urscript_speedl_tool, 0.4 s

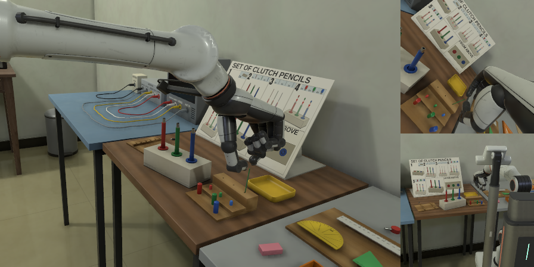R 127 289 648, 22 97 -6, 71 -12 69, 4, tips 24 48 155, 26 85 157, 9 62 105, -14 57 94, -30 55 85. Camera 388, 2 32 95, 100 -6 0

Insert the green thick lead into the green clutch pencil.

speedl(in_tool([0.002, 0.007, 0.022, 0.00, 0.00, 0.00]), a=5)
rq_move(248)
set_thumb([0.000, 0.000, 0.000])
set_index([0.000, 0.000, 0.000])
set_middle([0.000, 0.000, 0.000])
set_ring([0.000, 0.000, 0.000])
set_little([0.000, 0.000, 0.000])
